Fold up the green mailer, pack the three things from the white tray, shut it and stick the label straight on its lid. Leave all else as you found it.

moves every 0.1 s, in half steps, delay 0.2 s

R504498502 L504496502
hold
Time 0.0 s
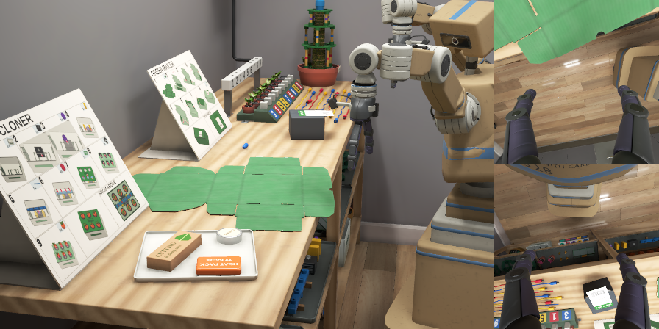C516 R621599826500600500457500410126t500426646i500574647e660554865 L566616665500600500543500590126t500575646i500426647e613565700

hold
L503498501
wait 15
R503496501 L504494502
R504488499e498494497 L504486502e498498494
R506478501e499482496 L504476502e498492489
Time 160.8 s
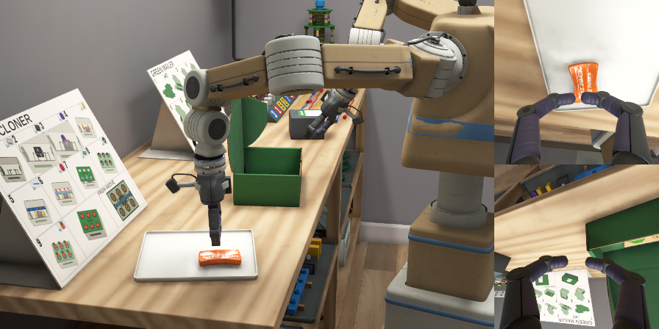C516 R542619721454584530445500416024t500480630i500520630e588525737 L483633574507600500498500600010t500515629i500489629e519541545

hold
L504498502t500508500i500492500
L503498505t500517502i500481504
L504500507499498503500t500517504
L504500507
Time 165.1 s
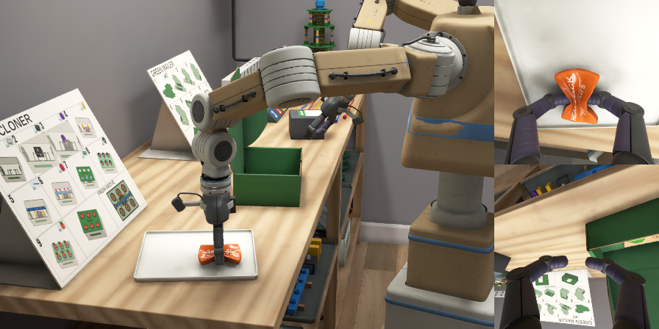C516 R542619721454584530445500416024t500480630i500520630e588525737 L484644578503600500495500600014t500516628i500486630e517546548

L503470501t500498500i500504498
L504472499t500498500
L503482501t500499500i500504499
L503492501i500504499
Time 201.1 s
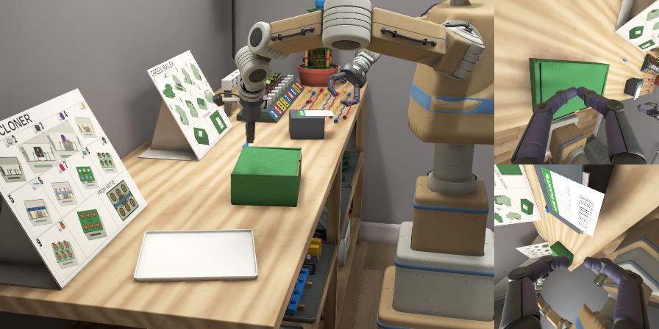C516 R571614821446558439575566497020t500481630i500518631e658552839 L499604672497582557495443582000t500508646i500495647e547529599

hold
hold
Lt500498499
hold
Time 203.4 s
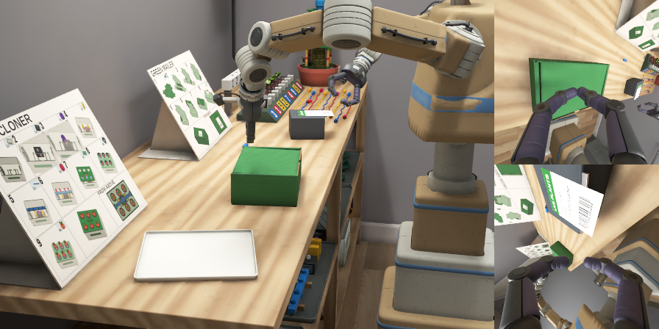C516 R571614821446558439575566497020t500481630i500518631e658550839 L499604672497582557495443582000t500508645i500495646e547529599

R514500517502494525500
R525500534505490543500
R533500545506488559500
R535502551507486568500e485530503
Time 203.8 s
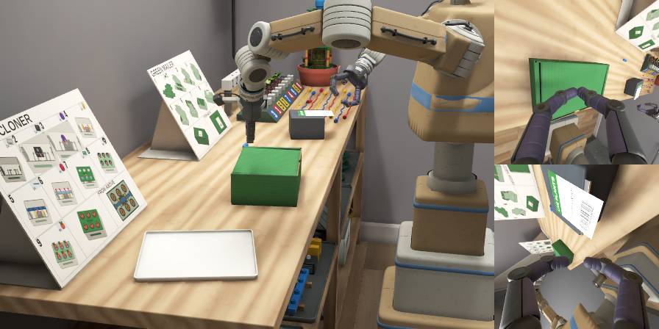C516 R572614824441552438566575500020t500481630i500518631e659549839 L499604672497582557495443582000t500508645i500495646e547529599

R526510545508484565500e439594503
R521520534508484562500e457650486
R518536509507486546500e474646472
R519554504504496534500e485630467
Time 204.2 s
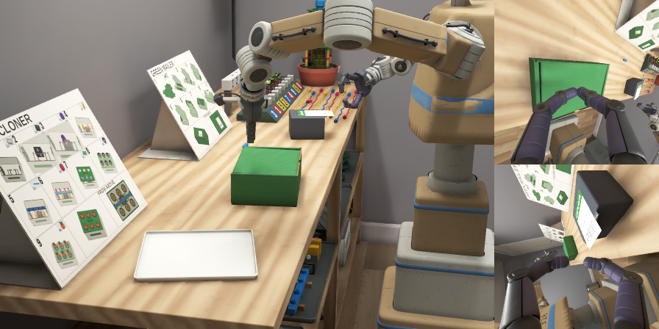C516 R576615834431529433530595510020t500481630i500518631e656555839 L500605672497582557495443582000t500508645i500495646e547530599

R519552504e494590473
Re495530489
hold
R499498496
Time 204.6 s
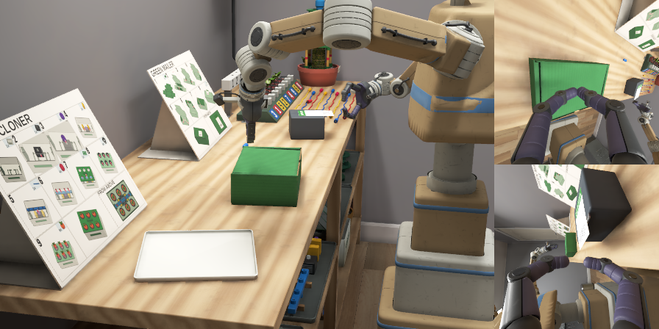C516 R577622835430518431512598513020t500481630i500518631e652575835 L500604672497582557495443582000t500508645i500495646e547529598

R499498496t500502500i500498500
R490504492t500502499i500497499
R479512487t500502500i500498500
R469516480t500502499i500497499
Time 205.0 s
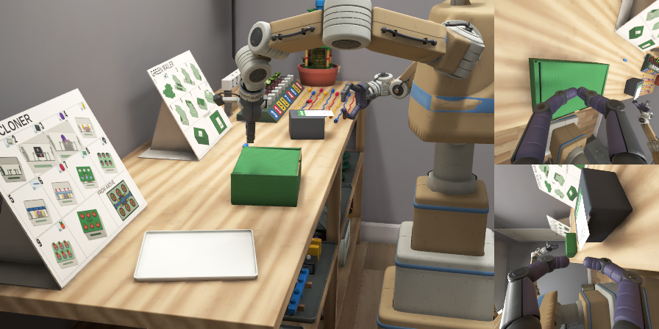C516 R576622834430517431512598512018t500482630i500517631e652576835 L499604672497582557495443582000t500508645i500495646e547529599

R463518477t500501500i500499500
R463514477t500501499i500497499
R469506480t500500501i500500501
R476500482i500501501
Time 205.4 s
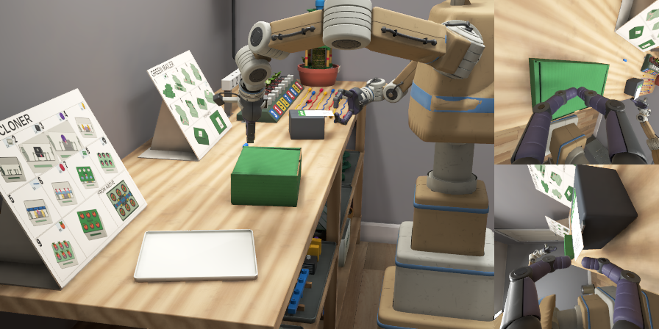C516 R569627830430517431512599512014t500484629i500515630e647578834 L499604672497582557495443582000t500508645i500495646e547529599

R485498488
R493498493
hold
R501496497
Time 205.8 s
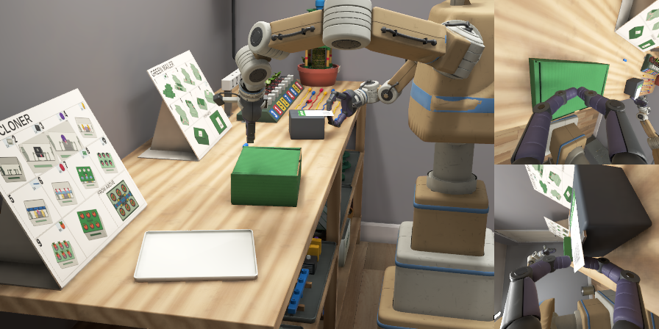C516 R564627828430517431512599512014t500484630i500515631e644578834 L499604672497582557495443582000t500508645i500495646e547529599

Rt500504500i500496500
Rt500505500i500495500
Rt500505500i500495500
Rt500504500i500495500
Rt500503500i500495500
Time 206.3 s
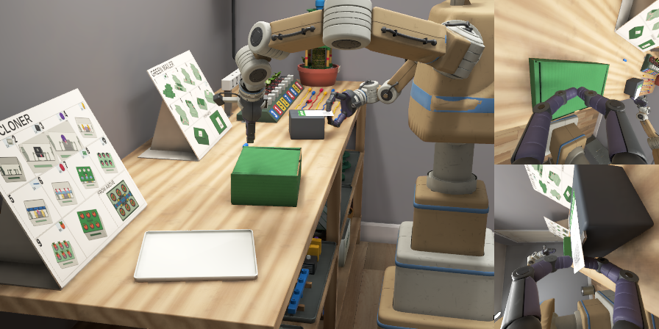C516 R564627827430517431512598512009t500487630i500512631e643577834 L499604672497582557495443582000t500508645i500495646e547529599

Rt500504500i500495500
Rt500504500i500496500
R502492499t500500499i500498499
R499486498t500505495i500490493
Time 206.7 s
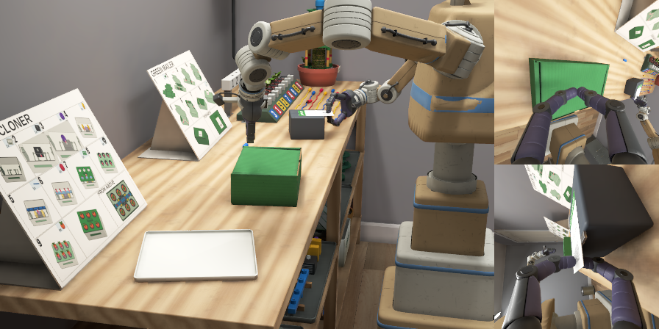C516 R564627827430517431512598512000t500491631i500507631e643577835 L499604672497582557495443582000t500508645i500495646e547529599

R496478498t500509492i500484488
R496470498t500511491i500482486
R494460499t500511493i500483488
R493452500i500482488
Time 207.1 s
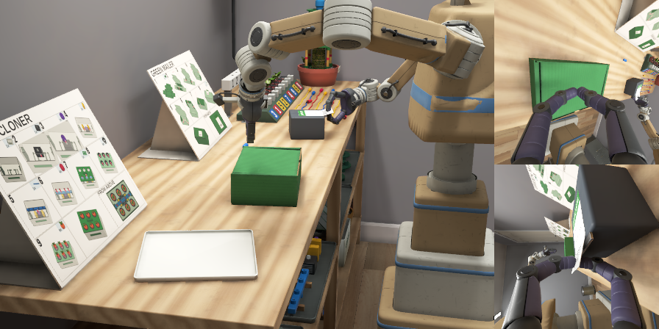C516 R563625827430517431512598512000t500492629i500505630e644575835 L499604672497582557495443582000t500508645i500495646e547529599

R492444498
R491438497
R495456496
R501482497
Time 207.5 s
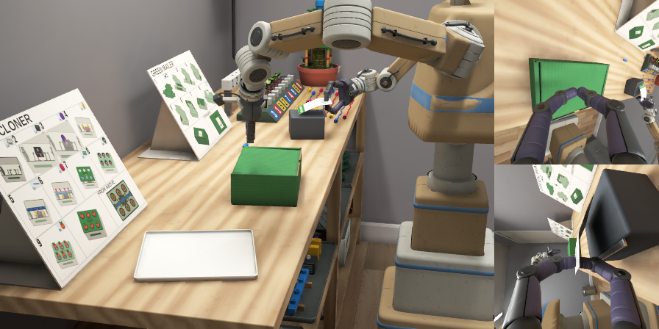C516 R561616828430517431512599512000t500493629i500505630e646567838 L499604672497582557495443582000t500508645i500495646e547529599

hold
hold
R491494477
R481492450
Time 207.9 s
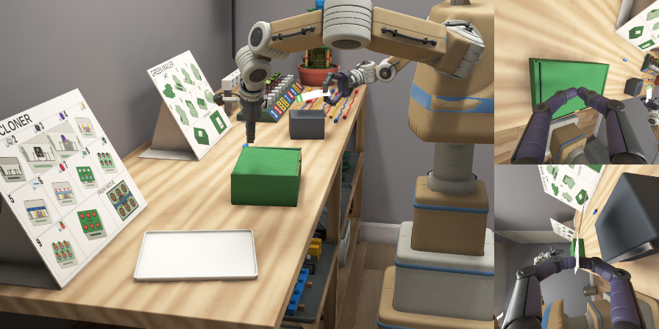C516 R560610827430517431512598512000t500493629i500505630e647562839 L499604672497582557495443582000t500508645i500495646e547529599

R473492424498502501500
R465490405
R461488396497502499500
R462490398497502499500
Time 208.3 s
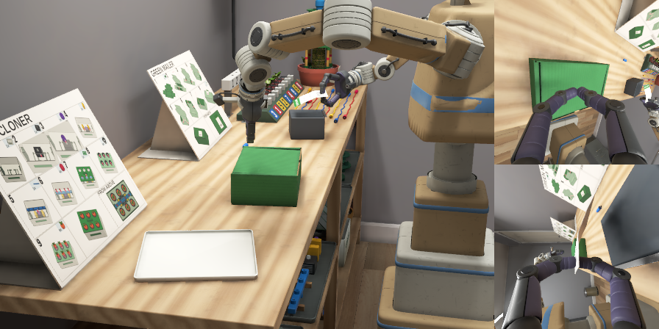C516 R556610818429516431512599511000t500493629i500505630e648560839 L499604672497582557495443582000t500508645i500495646e547529599

R462490395498502501500
R461488393498502501500
R461488396498504501500
R462490395e447524493
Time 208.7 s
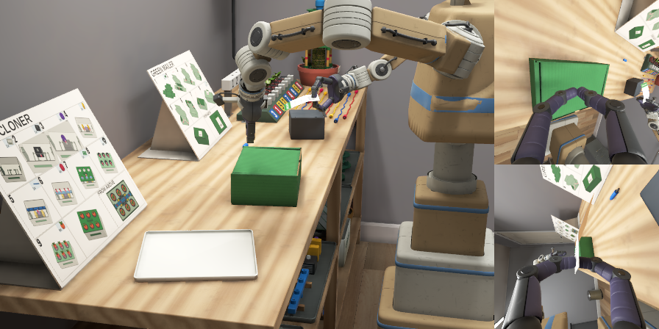C516 R547608795428515432512599509000t500493629i500505630e645561839 L499604672497582557495443582000t500508645i500495646e547529599

R466492397497502499500
R466492393497502499500
R468494396498504501500
R470494395498504501500
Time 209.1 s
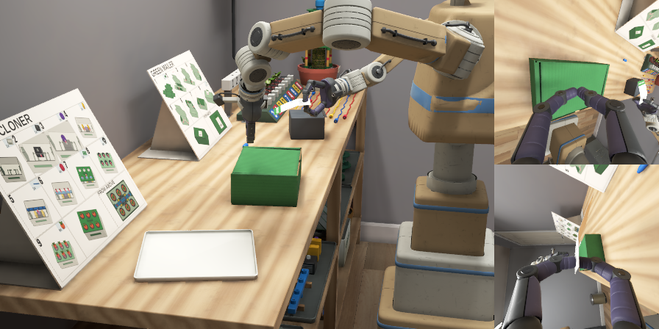C516 R539607772427513433512599507000t500493629i500505630e635566838 L499604672497582557495443582000t500508645i500495646e547529599

R471494394497502499500
R471494394496502501500e424540455
R473496393
R474496394498504501500
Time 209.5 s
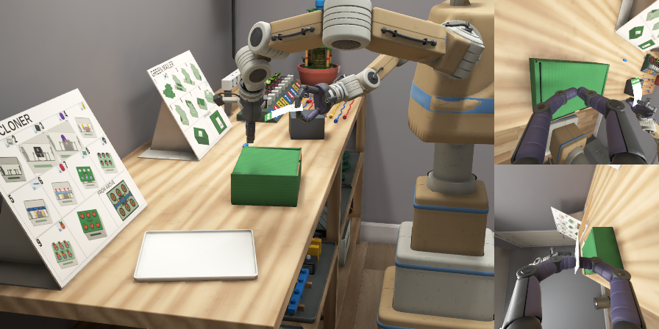C516 R531606749426512434512599505000t500493629i500505630e621575832 L499604672497582557495443582000t500508645i500495646e547529598

R474498394498504501500
R475498396498504501500
R477496395
R476496393497502499500e443530408
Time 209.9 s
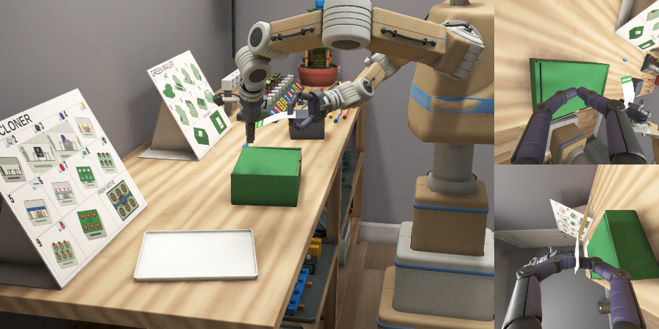C516 R525606725424510435511599503000t500493629i500505630e605585818 L499604672497582557495443582000t500508645i500495646e547529598

R475498391496504501500e448524402
R476498398
R482498420498502501500
R488498443498502501500
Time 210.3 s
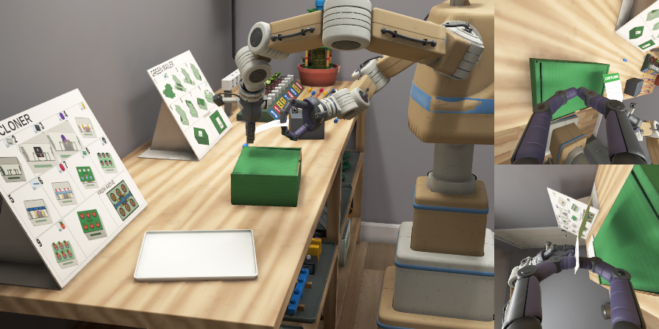C516 R519605701423508437511599500000t500493629i500505630e593592798 L499604671497582557495443582000t500508645i500495646e547529598

R494498473
hold
hold
hold
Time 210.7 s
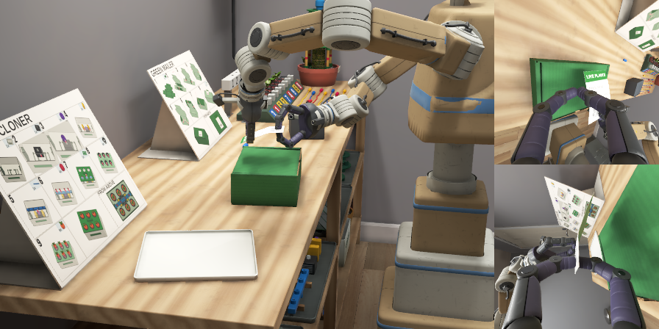C516 R516605687422507437510599499000t500493629i500505630e589595784 L499604671497582557495442582000t500508645i500495646e547529598

hold
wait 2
R503498505
hold
hold
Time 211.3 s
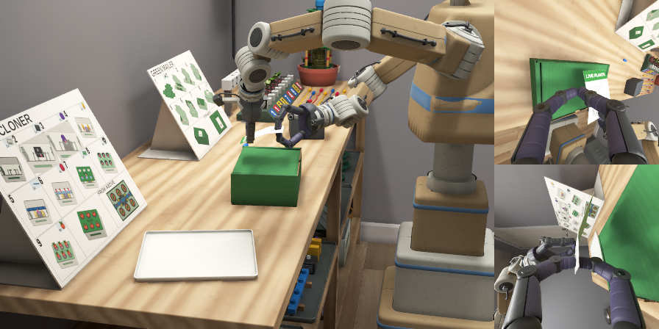C516 R516605687422508438510599499000t500493629i500505630e589595784 L499604671497582557495442582000t500508645i500495646e547529598

hold
R503504508498498494500 L503502515
R502510511498496487500t500510494i500484488 L503510532
R501518509498496482500t500509495i500485489 L503516544
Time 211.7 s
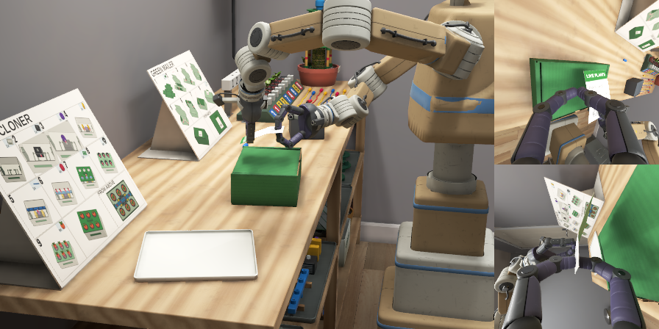C516 R516606688422508438510599499000t500493629i500505630e589595785 L499604671497582557495442582000t500508645i500495646e547529598

R501524504498498479500 L504518548
R504526502497500471500 L507524549
R510522500497500463500t500508495i500486490 L506526544
R510516500496500459500 L505528540
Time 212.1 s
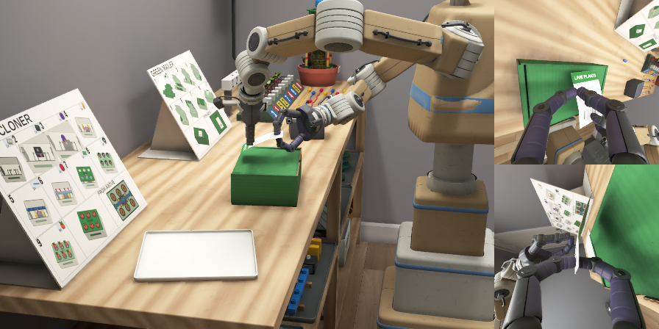C516 R515610689425516436523597498000t500493629i500505630e589594787 L499608680497582557495443582000t500508645i500495646e544531604

R508514502496500459500 L506530534
R507510500497498461500 L509530530
R504510499498498465500 L506528523
R503506501500500478500 L505522514
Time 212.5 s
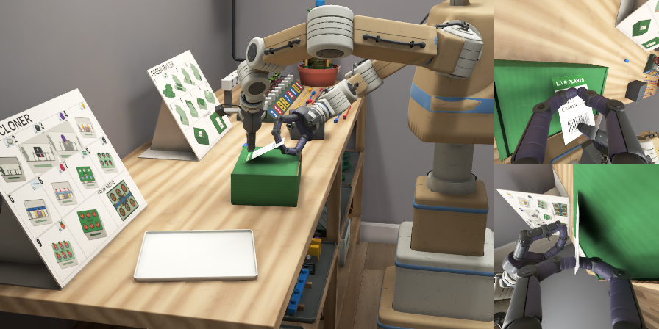C516 R517616689433535435550586495000t500493629i500505630e587590788 L500615689497582557495443582000t500508645i500495646e540536611

R504500502500500490500 L503520508
R504498502498500487500 L503518505
R501500502497500478500 L504520502
R498500501498500475500 L503512501500498500500t500498499
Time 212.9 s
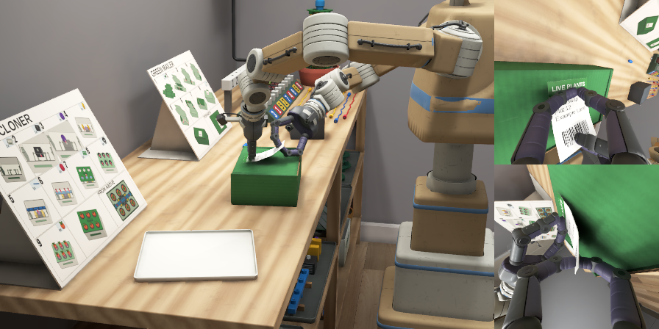C516 R517618689440546435565576494000t500493629i500505630e584587787 L500621692497582557495442582000t500508645i500495646e539539614

R498500501498500475500 L503510501
R498498501499500484500 Li500499500
Lt500497498
hold
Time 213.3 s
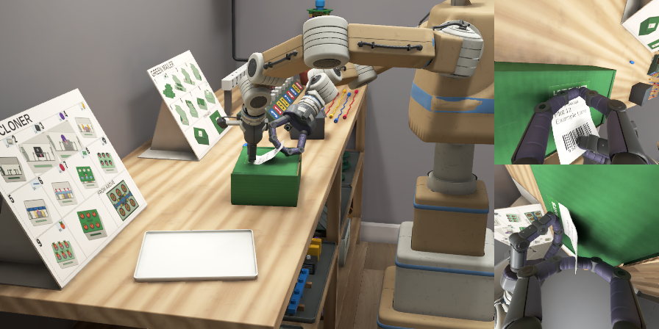C516 R518618689449555434577564493000t500493629i500505630e581583784 L500623692496582557495442582000t500510646i500498644e539541614

R501498502500500500500 Li500498501
Rt500506497i500489493 Lt500497499
Rt500502499i500496498
Rt500499500i500501500 L506508501i500497501
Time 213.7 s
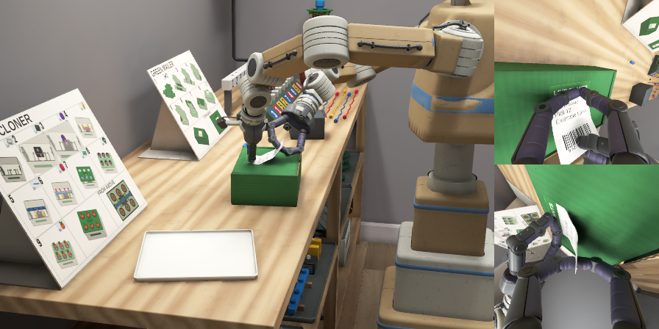C516 R517619689450556434579561493000t500493629i500505630e581583784 L500623692496582557495443582000t500511645i500498644e539541614

Rt500497500i500503500 Lt500497499
Rt500495500i500505500
Rt500494500i500508500 Lt500498499
Rt500497500i500508500
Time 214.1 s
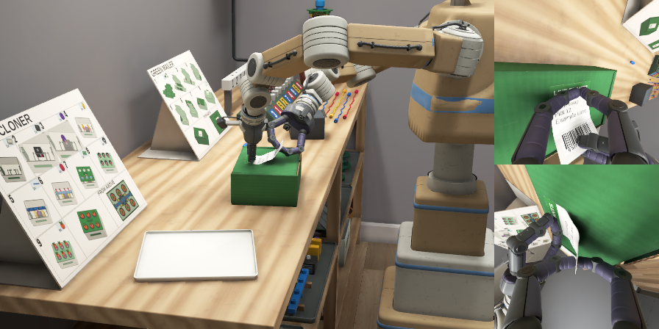C516 R517619689450556434579561493000t500491630i500506630e581583784 L500623692496582557495443582000t500511645i500499644e539541614

Ri500507500 Li500496501
R501498502499500496500t500495500i500510500
R499498503498500479500i500509500
R499500503496500462500i500507500
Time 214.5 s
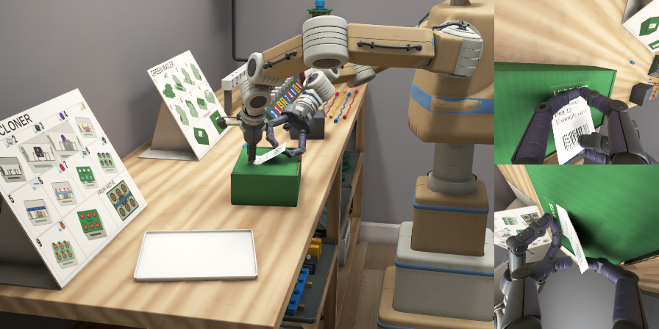C516 R517619689450556434579561493011t500486630i500514630e581583784 L500623692496582557495443582000t500512645i500499644e539541614

R503504501495500450500 Lt500498499
R510506500495500446500
R513506501495500450500i500501500
R513506501498500458500i500501500 Lt500498499
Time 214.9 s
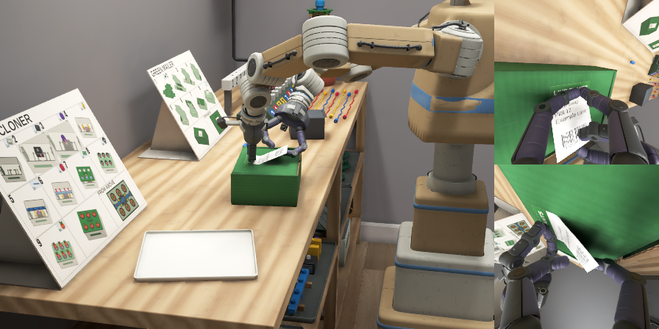C516 R517620689465565432591540492023t500482630i500522630e577577778 L500623692496582557495443582000t500512645i500499644e539541614

R513504501497500468500i500501500
R512500499498500479500 Li500495501
R513496501500500490500i500502500 Lt500498499
R513496501t500502499i500498499
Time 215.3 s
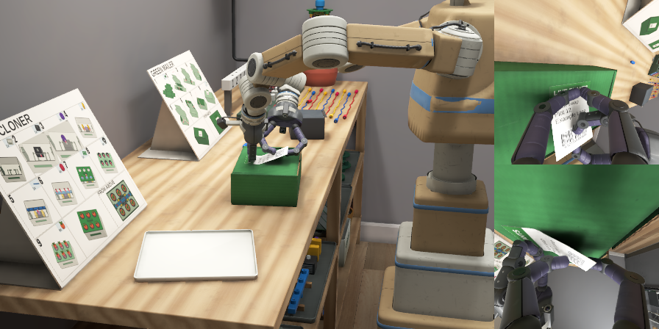C516 R519622689488570430599508491021t500481630i500518630e573568768 L500623692496582557495443582000t500512645i500499644e539540614

R513498501t500505498i500496498 Li500495502
R513498501t500504498i500498499
R514498503t500504499i500499499
R518498505 Lt500499499
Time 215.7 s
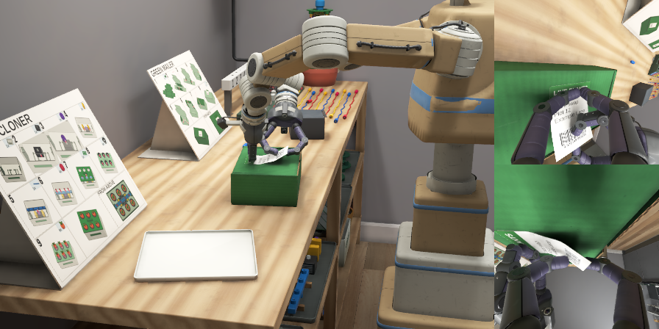C516 R520622689491571430599503490016t500482629i500514629e573567766 L500623692496582557494443582000t500512645i500499643e539540614

R524492518503498505500t500504499i500500499
R524486539507500507500 Li500494502
R517492568513502501500t500505499i500498499
R507500582515504494500i500497499
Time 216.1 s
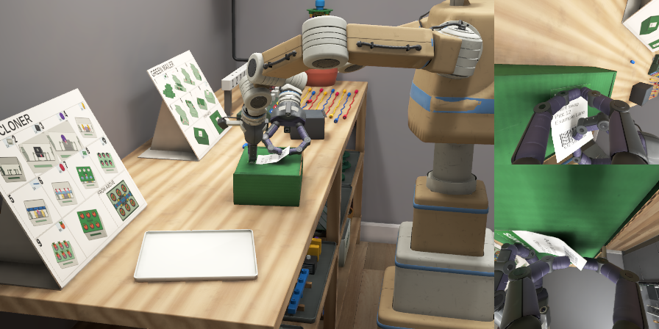C516 R523622690490571431599504491013t500483630i500513629e573569770 L501623692496582557494443582000t500513645i500500643e539541614

R501512562513504494500t500503499
R500520532t500501500i500499500
R502514511i500500501
Rt500496502i500503502
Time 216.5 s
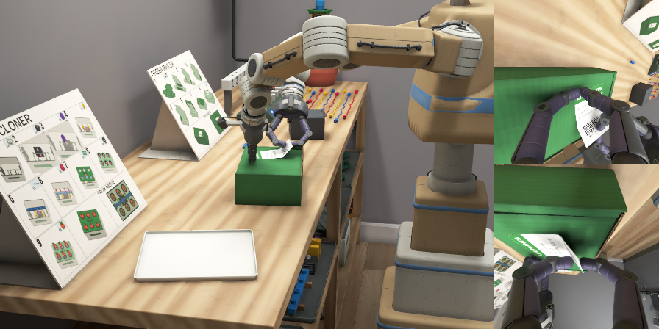C516 R524622704490578438599503489006t500488628i500510628e574569779 L500623693496582557495443582000t500513644i500499643e539541614

hold
R501502504t500496502
Rt500499501
R501498502
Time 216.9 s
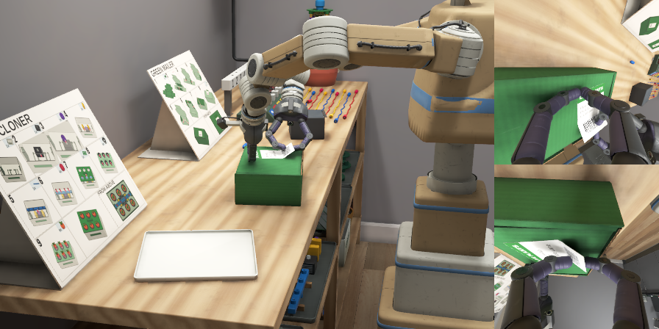C516 R525624705491578438599503489014t500485630i500516631e574569780 L500623693496582557495442582000t500513644i500499643e539541614

Rt500501500i500497499
hold
Ri500496499
hold
